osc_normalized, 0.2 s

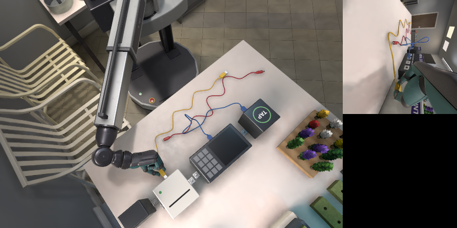R 774 -302 43, 74 14 -66, -16 99 3, 0, tips 14 37 122, 16 64 123, 7 33 70, -8 29 64, -17 31 56. Base. Camera 900 -217 906, -34 8 -94, 49 87 -10

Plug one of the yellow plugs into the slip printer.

[0.000, 0.000, 0.000, 0.000, 0.000, 0.000, 1.00, 0.000, 0.000, 0.000, 0.000, 0.000, 0.000, 0.000, 0.000, 0.000, 0.000, 0.000, 0.000, 0.000, 0.000, 0.000, 0.000, 0.000, 0.000]
